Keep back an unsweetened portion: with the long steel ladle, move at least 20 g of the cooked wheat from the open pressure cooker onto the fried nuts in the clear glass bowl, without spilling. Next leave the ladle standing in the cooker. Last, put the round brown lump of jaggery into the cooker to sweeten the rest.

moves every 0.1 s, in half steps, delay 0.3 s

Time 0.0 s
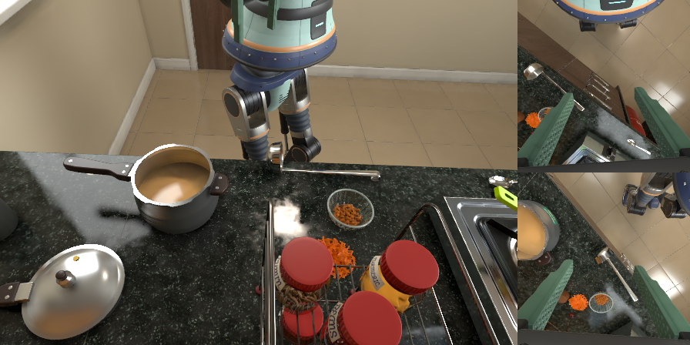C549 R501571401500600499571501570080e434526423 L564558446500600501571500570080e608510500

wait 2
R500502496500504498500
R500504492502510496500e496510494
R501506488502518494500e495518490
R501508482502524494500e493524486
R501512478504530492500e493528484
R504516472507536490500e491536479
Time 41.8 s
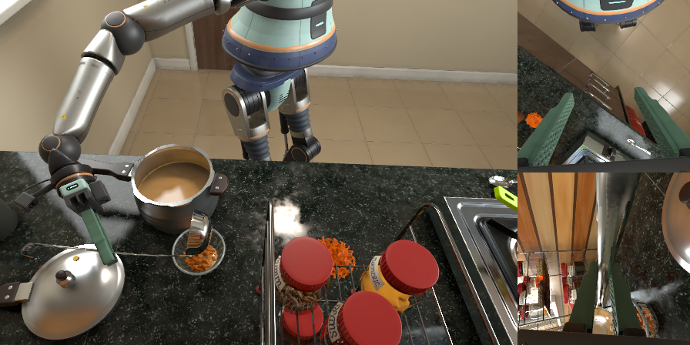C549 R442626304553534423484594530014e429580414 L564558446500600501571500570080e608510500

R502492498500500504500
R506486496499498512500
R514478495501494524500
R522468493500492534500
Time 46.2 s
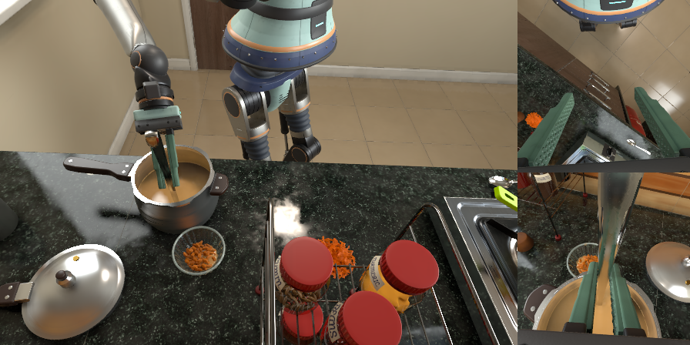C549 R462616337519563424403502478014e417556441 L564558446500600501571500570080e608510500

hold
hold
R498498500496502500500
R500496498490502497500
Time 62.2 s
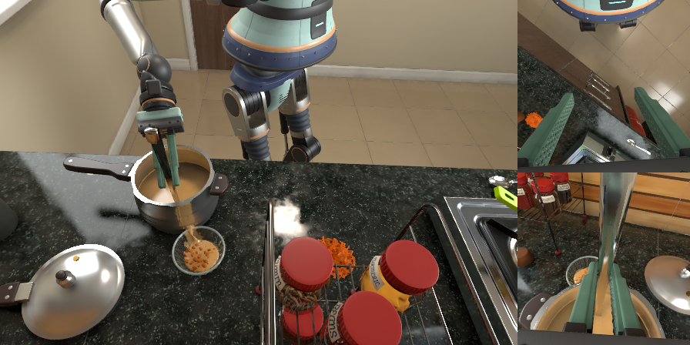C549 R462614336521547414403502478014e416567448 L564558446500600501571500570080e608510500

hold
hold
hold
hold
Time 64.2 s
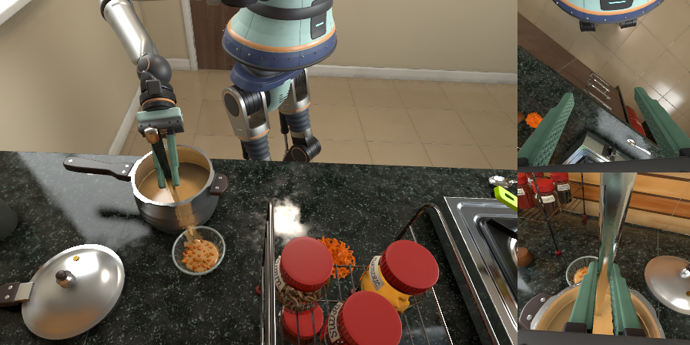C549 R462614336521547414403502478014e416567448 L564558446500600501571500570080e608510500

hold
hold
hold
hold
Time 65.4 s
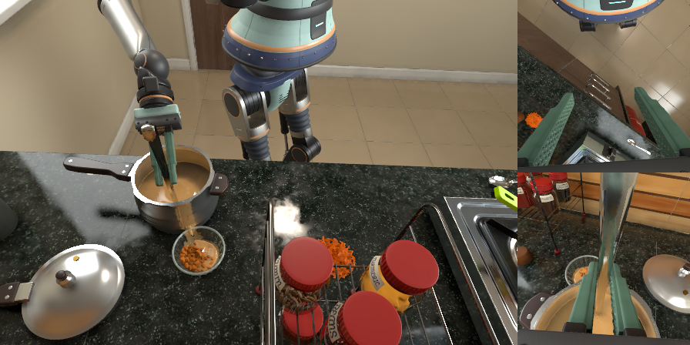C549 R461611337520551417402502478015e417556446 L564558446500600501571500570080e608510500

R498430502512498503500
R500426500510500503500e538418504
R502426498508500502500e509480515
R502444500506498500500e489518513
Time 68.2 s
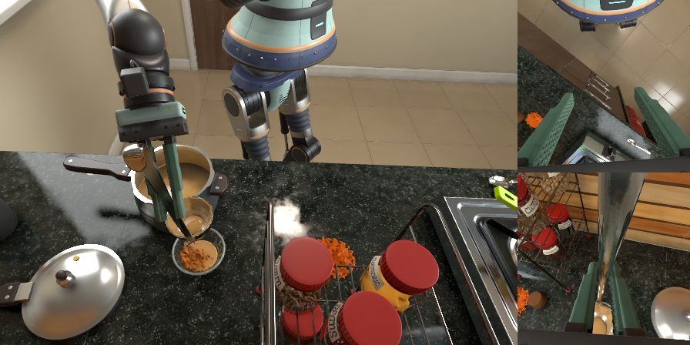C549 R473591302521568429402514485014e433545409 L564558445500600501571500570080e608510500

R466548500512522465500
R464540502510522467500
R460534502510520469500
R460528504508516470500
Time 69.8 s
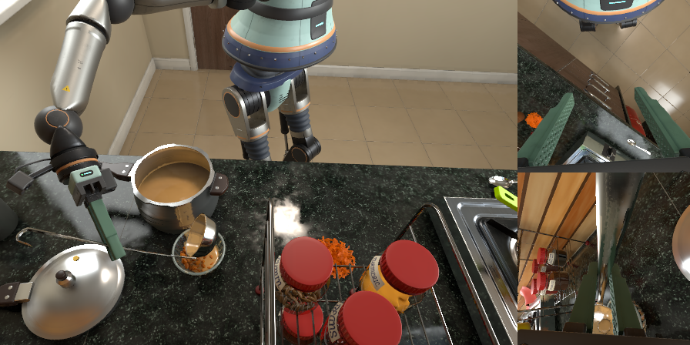C549 R447619302547552428451583528014e428563411 L564558446500600501571500570080e608510500

hold
R500500500500500498500
R500498500
hold
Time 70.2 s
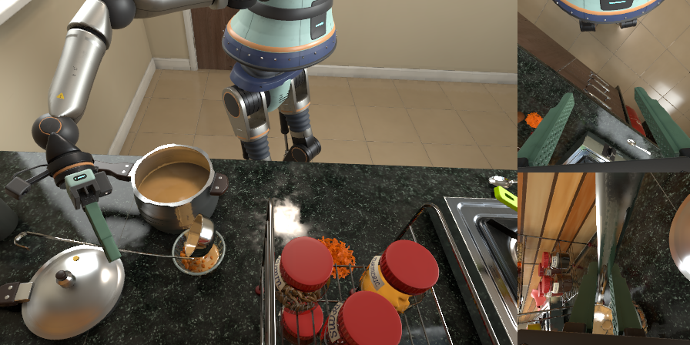C549 R446621303548550428456585529014e429564411 L564558446500600501571500570080e608510500

hold
hold
hold
hold
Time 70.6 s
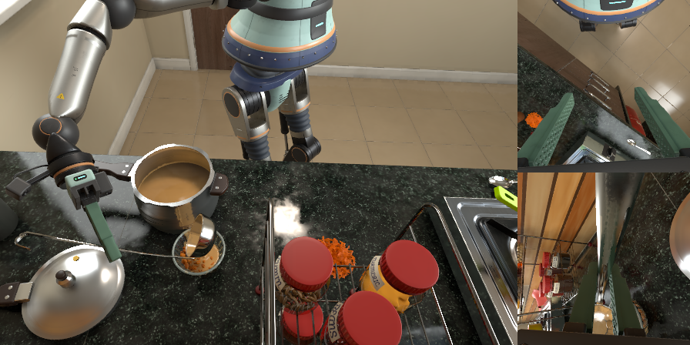C549 R446621303549550428456585529014e429564411 L564558446500600501571500570080e608510500

hold
R506492500500498506500
R512484497499494514500
R524472495499490524500
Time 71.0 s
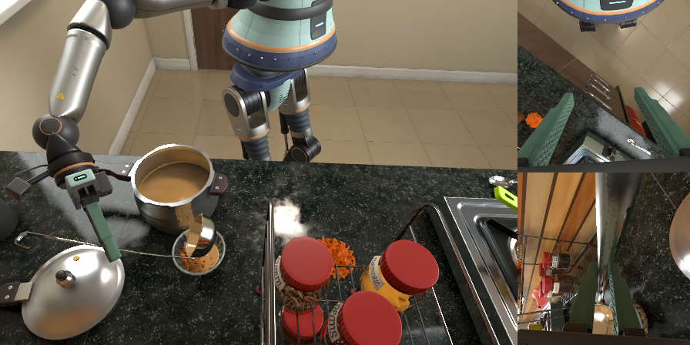C549 R446621303549550428456585529014e429564411 L564558446500600501571500570080e608510500

R537464492496486534500
R544458493496484540500
R548454493496484542500
R548448493492482542500
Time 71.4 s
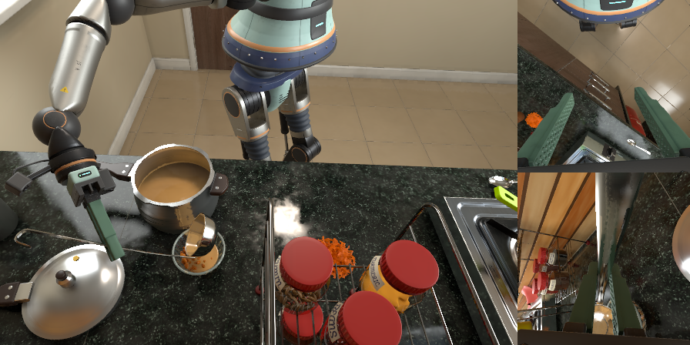C549 R450616302545556430442578525014e429559411 L564558446500600501571500570080e608510500

R548442493490480541500
R546434495488476543500
R542430500488474543500e508476498
R542426508486474541500e504478504
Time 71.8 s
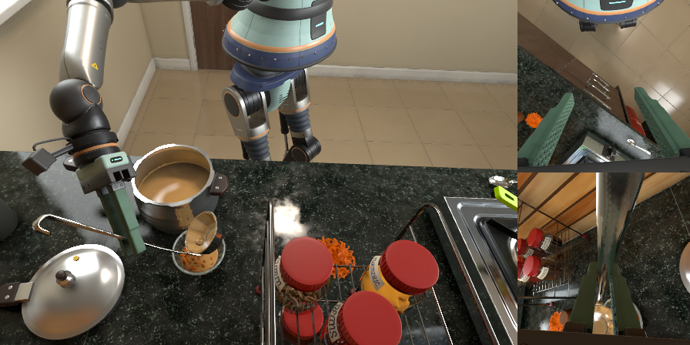C549 R460606300534566433418555513014e431551409 L564558446500600501571500570080e608510500

R539426518484476539500
R526438538484480533500
R509454559489486525500
R487474581493490516500
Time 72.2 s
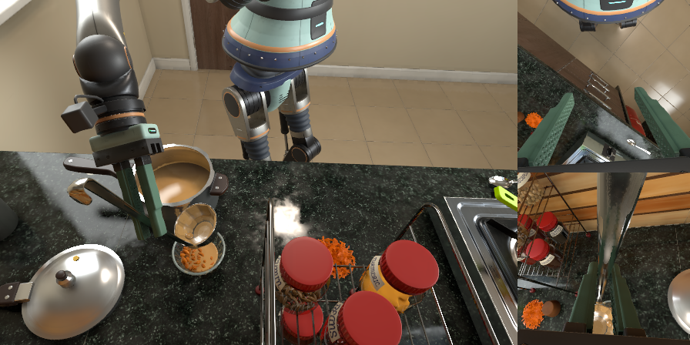C549 R470591301524569431404525492014e433544410 L564558446500600501571500570080e608510500

R471490594496494508500
R464500598498496506500
R465506594498496506500
R472524579500496504500e486490575
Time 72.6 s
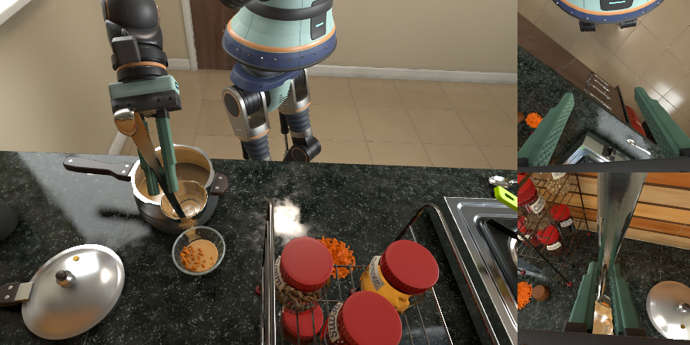C549 R470583315519566427402507481014e429532426 L564558446500600501571500570080e608510500

R477548561500498502500e491498550
R486572533500500502500e497502512
R493588516e493518486
R498590506e483540477
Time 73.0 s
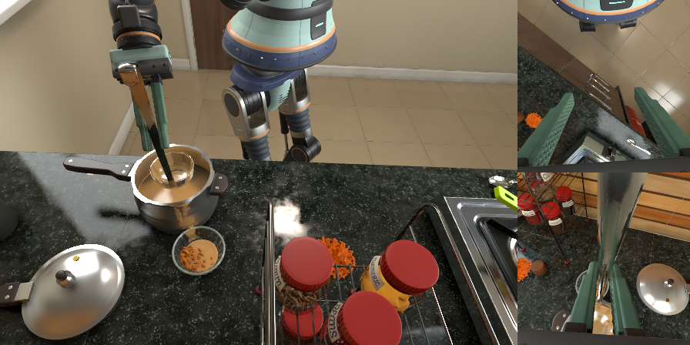C549 R463586334518565426403503478014e426528443 L564558446500600501571500570080e608510500

R500578502502500500500
R500562500
R500552500
R500540500498500500500
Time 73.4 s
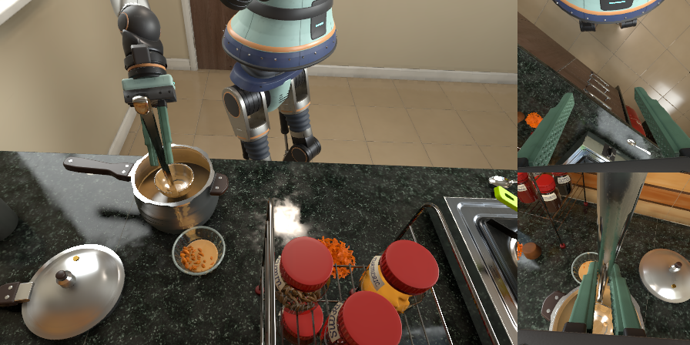C549 R462604337518565426403502478014e423536439 L564558446500600501571500570080e608510500

R500528500496500500500
R500512500490500497500
R500502498484500497500
R500498498478502495500
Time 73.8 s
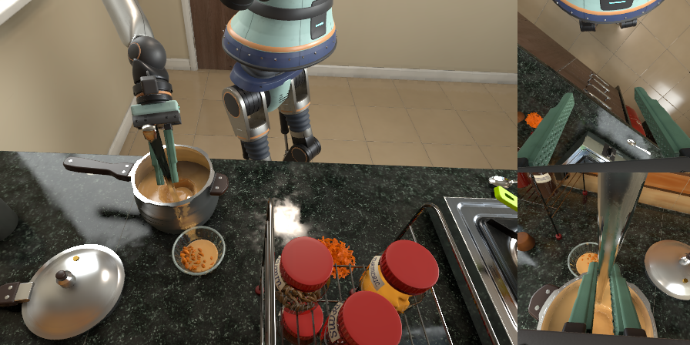C549 R462615337518564425403502478015e420546438 L564558446500600501571500570080e608510500

R500498498478502495500
R500500498482500495500
R500500500490500497500
R500502500496500500500
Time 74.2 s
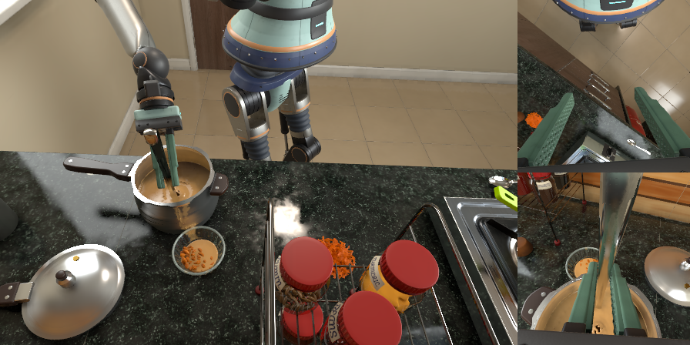C549 R462615337519553418402502478015e416561445 L564558446500600501571500570080e608510500

hold
hold
hold
hold
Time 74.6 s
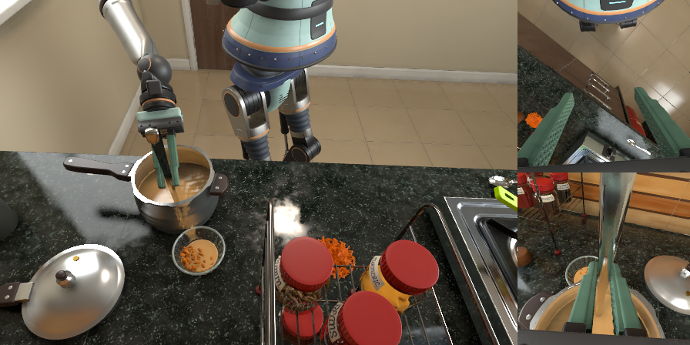C549 R462615336520547414403502478015e416566447 L564558446500600501571500570080e608510500

hold
hold
R498502496e500508500
R498502492e500514498
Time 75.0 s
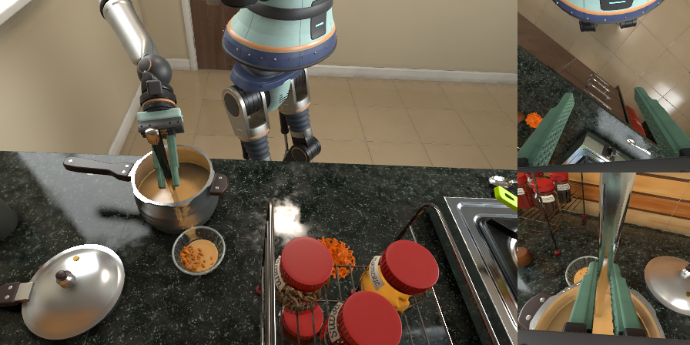C549 R462615336520547414403502478014e416566447 L564558446500600501571500570080e608510500

R501500486e503514488
R501498480e501508486
R503498482
R503498490
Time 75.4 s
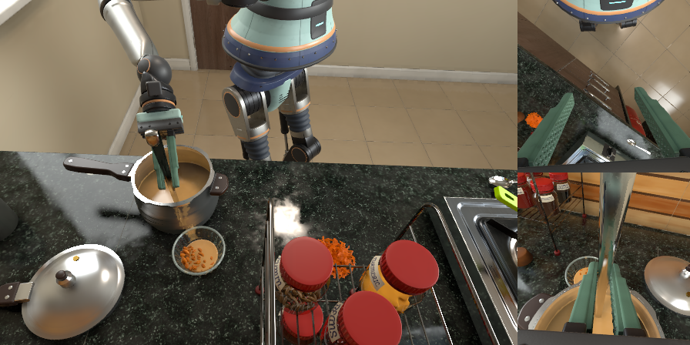C549 R462615335520548414402502478014e416568446 L564558446500600501571500571080e608510500

R500498496
R500498498
hold
hold
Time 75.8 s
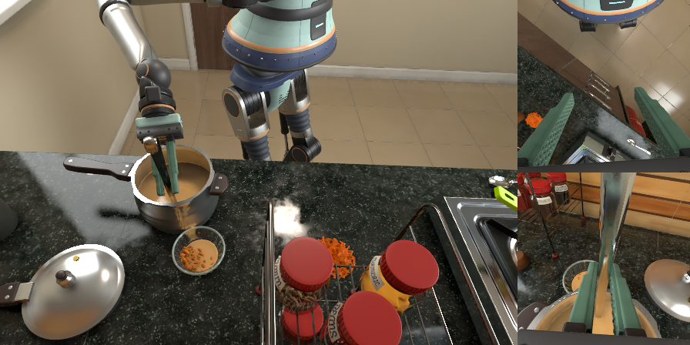C549 R463615332520547414402502478015e416568444 L564558446500600501571500570080e608511500

hold
R500500500500500500518
hold
hold
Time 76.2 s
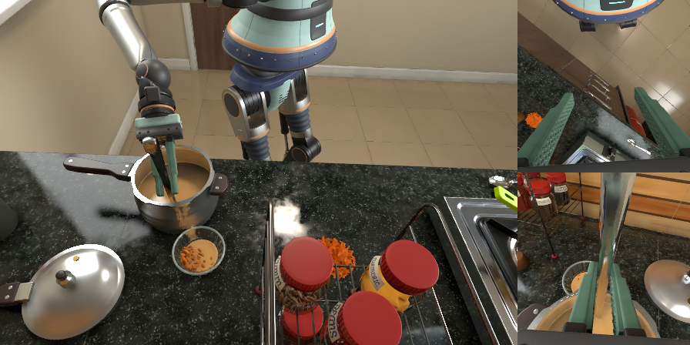C549 R463615332520547414402502478014e416568443 L564558446500600501571500570080e608510500

hold
hold
hold
hold
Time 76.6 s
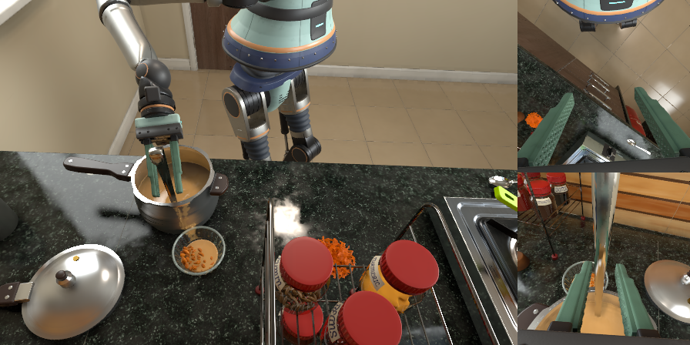C549 R463615332520547414402502478033e416568443 L564558446500600501571500570080e608510500

hold
hold
hold
hold
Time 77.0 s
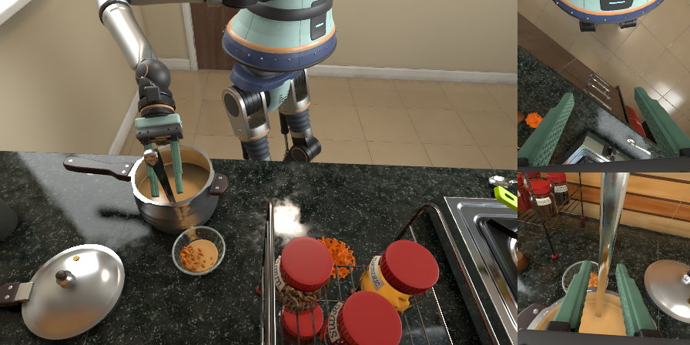C549 R463615332520547414402502478032e416568443 L564558446500600501571500570080e608511500

hold
hold
R500496508500500500497
R497490518
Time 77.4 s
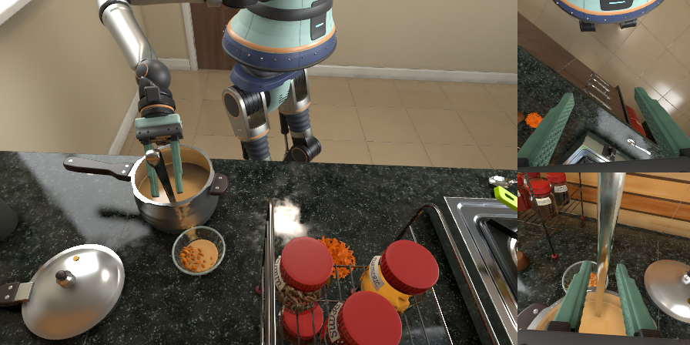C549 R463615332520547414402502478032e416568443 L564558446500600501571500570080e608511500

R494482532
R498474542502500502500
R511474547506498506500
R528480544512498509500
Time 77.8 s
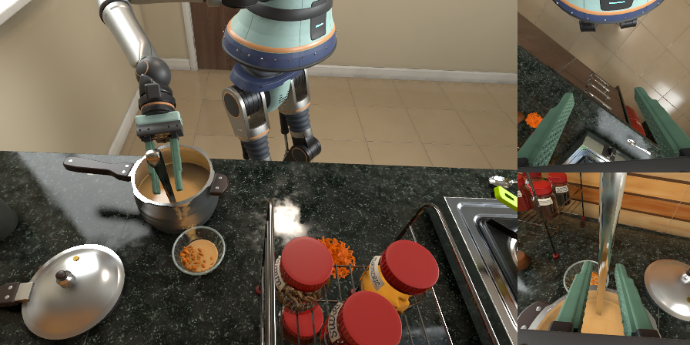C549 R462613335520547414402502478029e416567447 L564558446500600501571500570080e608511500

R546490531519498515500
R559500517527496522500
R566510506535496526500
R564516498538496530500
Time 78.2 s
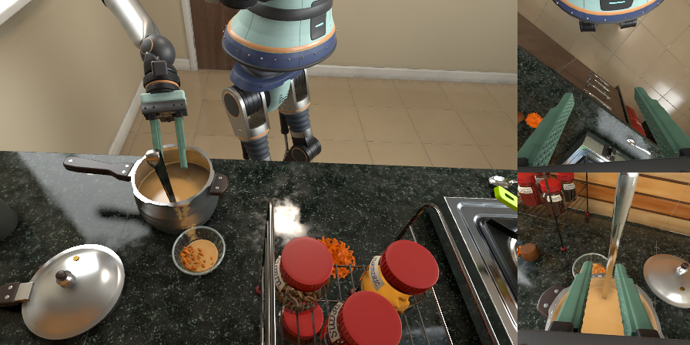C549 R466608344518554417403498477029e416557449 L564558446500600501571500570080e608511500

R557520489540494532500
R549524479542494534500
R542526468542496534500
R534530462542496532500
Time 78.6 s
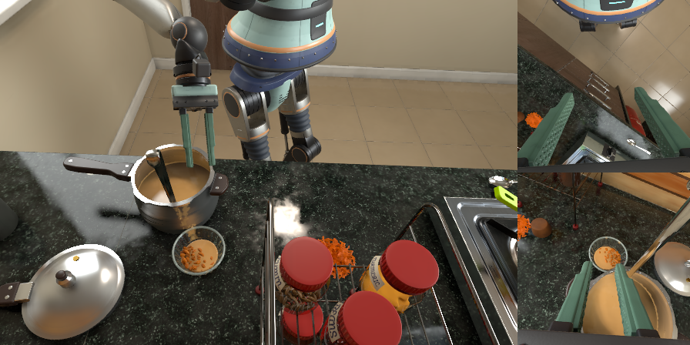C549 R480610345507576435405485472029e423552424 L564558446500600501571500570080e608510500

R528538460540496530500
R522546461536496528500
R514550465529496524500
R506548470521498519500
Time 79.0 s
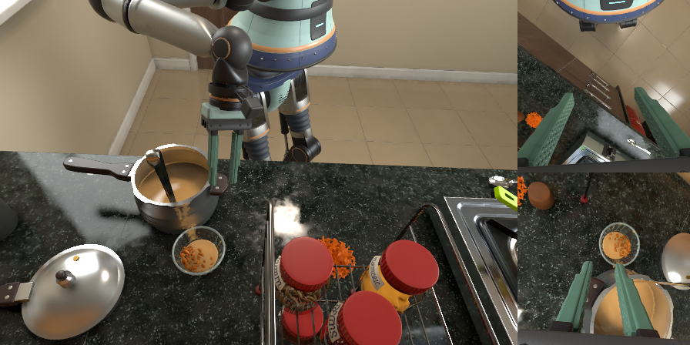C549 R489616337488592463412473462029e440564398 L564558446500600501571500570080e608510500

R501536480511498513500
R499524486506498506500
R498512494
R498504498
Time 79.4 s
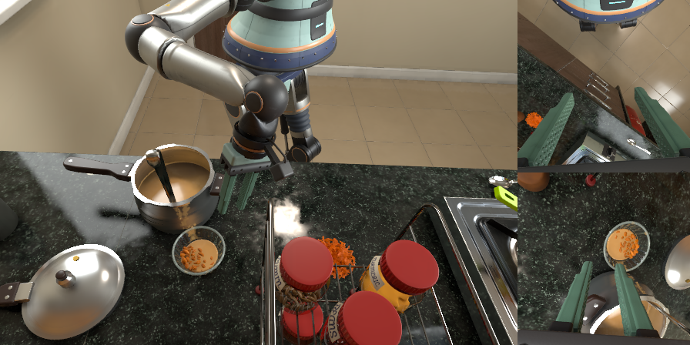C549 R491627331474595483417468453029e455573388 L564558446500600501571500570080e608510500

hold
hold
R498508498498502500495
R494520496
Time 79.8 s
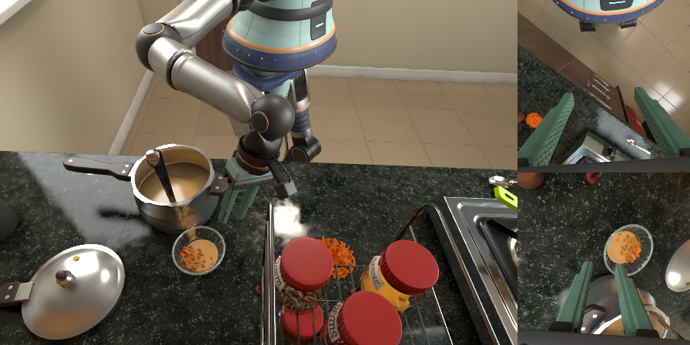C549 R491629329472595484418468452029e456574388 L564558446500600501571500570080e608511500

R486536493
R482548491
R480556491
R482560491
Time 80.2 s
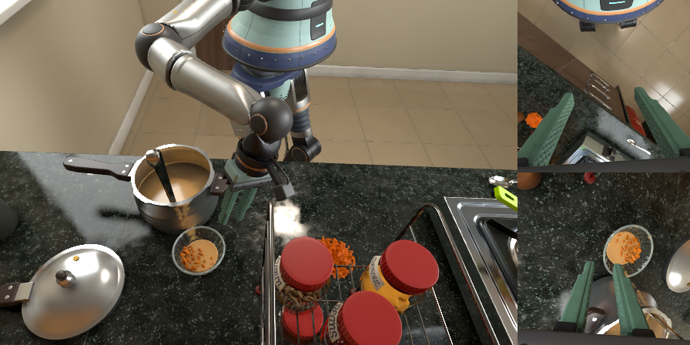C549 R490632329472595483418467453024e455574388 L564558446500600501571500570080e608511500

R484550491
R488536493
R494524496e504500498
R496516498
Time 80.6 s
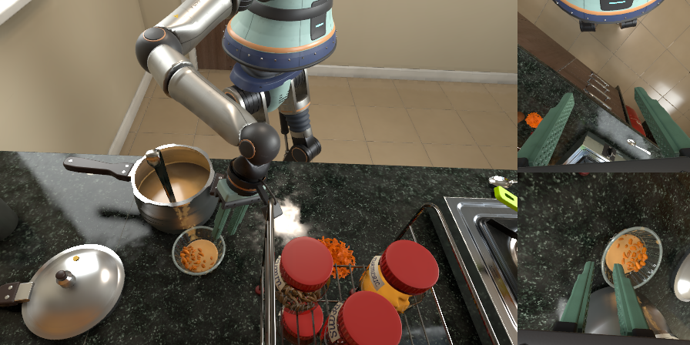C549 R486645327472595484418467453024e455577388 L564558446500600501571500570080e608511500

hold
hold
hold
hold
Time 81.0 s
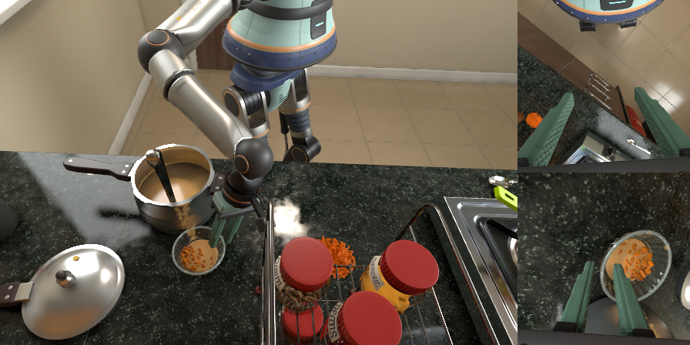C549 R484649326472595484418467453024e456577388 L564558446500600501571500570080e609510500

R500500500500500500476
hold
hold
hold
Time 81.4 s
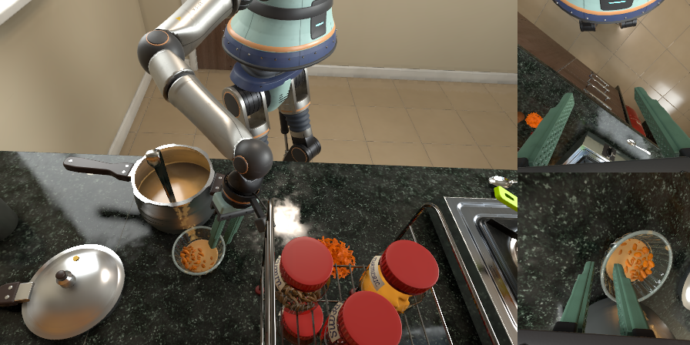C549 R485649326472595483418467453024e456577388 L564558446500600501571500570080e609510500

hold
R502502500500500500500
hold
hold
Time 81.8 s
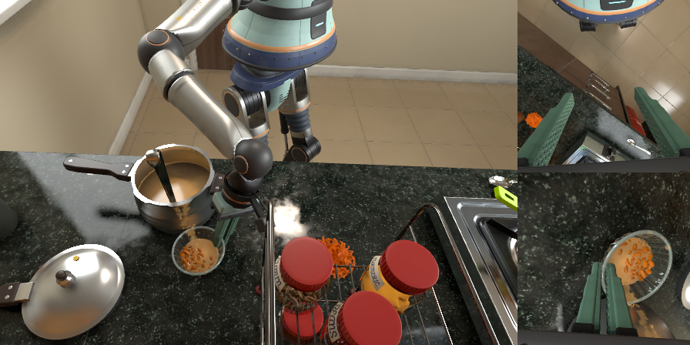C549 R484649326472594483418467453005e456577388 L564558446500600501571500570080e608510500

hold
R502492498
R502482498
R502464494
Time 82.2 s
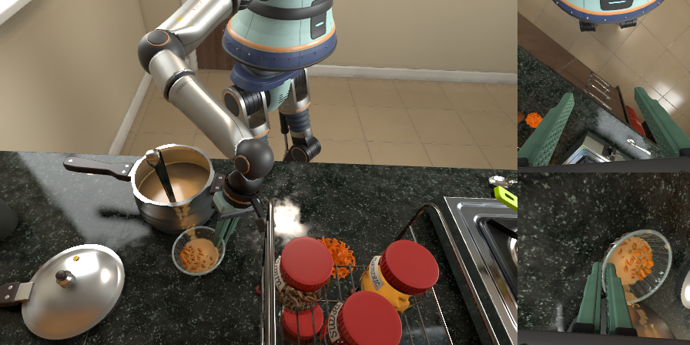C549 R484649326471594483418466454005e456577388 L564558446500600501571500570080e608510500

R508450494500498500500
R520448501500496500500
R535454510500492500500
R557470521502486500500
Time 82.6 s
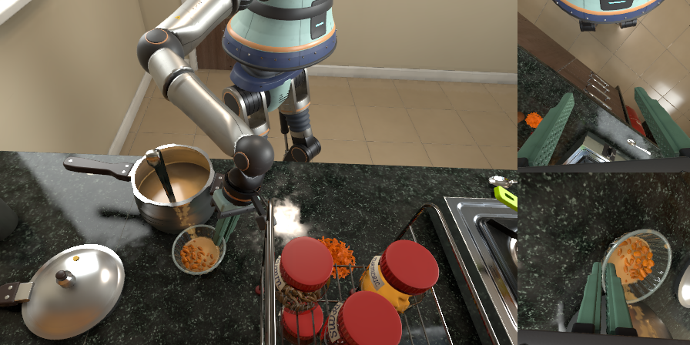C549 R485644325472595484418468453005e456576388 L564558446500600501571500570080e608510500

R574484532502482500500
R584494539500478500500
R588498541498478500500
R588500543500478502500
